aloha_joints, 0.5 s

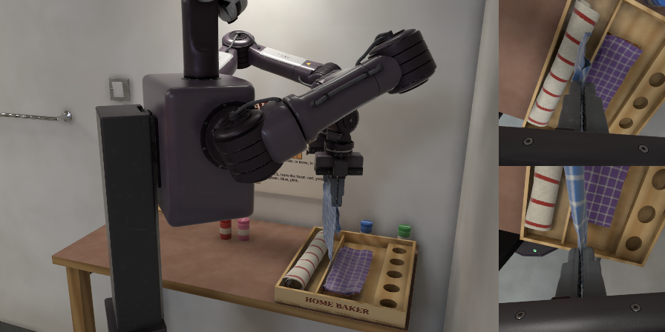R joints 117 8 -107 105 -71 23 119, 398 28 253, 0 -1 -100, 93 -38 0, 2. L joints 125 41 -124 108 -73 21 39, 472 206 255, 0 0 -100, 92 -39 0, 2. Torso joints 830. Base. Camera -194 -948 672, 33 90 -28, 94 -35 0
[2.175, 0.719, -2.162, 1.880, -1.273, 0.365, 0.685, 0.02, 2.047, 0.143, -1.867, 1.830, -1.237, 0.396, 2.073, 0.02, 0.830, 0.000, 0.000, 0.000]

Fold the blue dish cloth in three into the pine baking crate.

[2.119, 0.574, -2.204, 1.707, -1.197, 0.399, 0.462, 0.03, 1.992, 0.143, -1.865, 1.814, -1.248, 0.344, 2.269, 0.03, 0.829, 0.000, 0.000, 0.000]
